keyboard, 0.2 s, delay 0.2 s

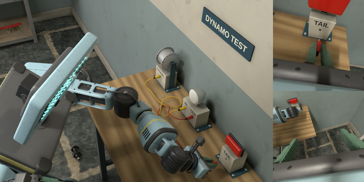R -163 699 366, 81 56 16, 27 -12 -96, 110. L 281 1000 695, 74 58 33, 41 0 -91, 12. Base. Camera 1067, 0 67 74, 100 0 0

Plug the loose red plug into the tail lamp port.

L> d6 f1 w3 x12
